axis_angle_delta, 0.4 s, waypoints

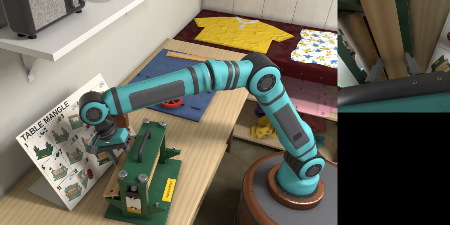R 690 506 119, -37 -4 -93, 92 11 -37, 53. Base. Camera 299 1205 934, 25 -75 -61, -94 -33 1

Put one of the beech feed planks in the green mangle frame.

position: 0.2 -0.1 -0.5; rotation: 0.36 0.93 -0.01 0.7; gripper: 5.2
base: 0.0 0.0 0.0
